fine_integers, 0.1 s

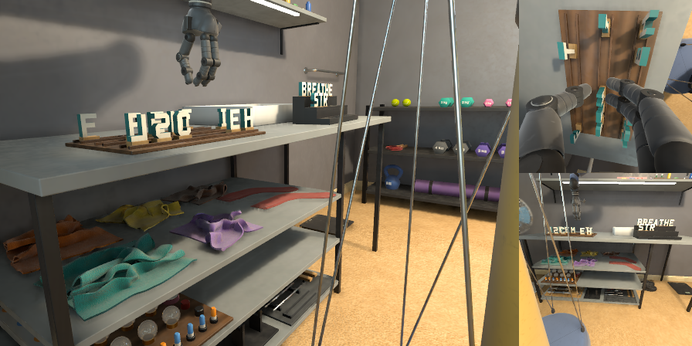R 665 3 967, 13 0 -99, -99 -8 -13, 24, tips 0 -36 176, 15 11 178, -15 10 178. Base. Camera -118 645 906, 64 -74 -21, -76 -65 -2
66485,285,96723,-22402,20629,-1463,2385,0,-3580,17621,1517,1062,17801,-1517,1047,17764,0,0,0

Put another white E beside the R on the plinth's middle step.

66682,6775,95099,-22405,20631,-1446,2358,0,-3583,17615,1517,1052,17805,-1517,1012,17717,0,0,0
